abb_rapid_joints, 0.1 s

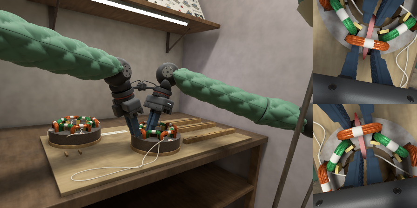R joints 24 11 -50 102 40 -94 -44, 595 142 918, -7 32 -94, 98 19 -1, 7. L joints 40 56 -73 117 61 -60 -21, 584 201 919, 7 -34 -94, -98 -20 0, 20. Torso joints 930. Base. Camera -12 406 1115, 89 -42 -15, -42 -91 6
T_ROB_R: MoveAbsJ [23.8,10.9,-50.4,101.8,40.0,-93.8,-43.6], vmax, fine, tool0;
T_ROB_R: g_MoveTo 7.0;
T_ROB_L: MoveAbsJ [39.8,56.2,-72.9,116.7,61.3,-60.4,-21.4], vmax, fine, tool0;
T_ROB_L: g_MoveTo 20.0;
Set_torso [930.2];
Set_base [0.0,0.0,0.0];

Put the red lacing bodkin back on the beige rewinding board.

T_ROB_R: g_MoveTo 0.0;
T_ROB_L: g_MoveTo 0.0;
